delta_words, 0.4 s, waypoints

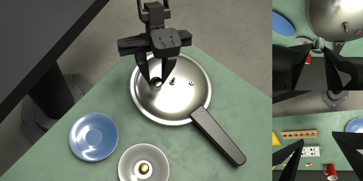R -246 448 24, -3 100 -5, 50 6 86, 66. L 67 534 260, 12 81 -58, 98 -1 20, 27. Camera 649, 4 92 40, 100 -4 0

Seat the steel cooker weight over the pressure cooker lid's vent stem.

R right 0 L right 48 up 3 away 34 ccw 4 close 10
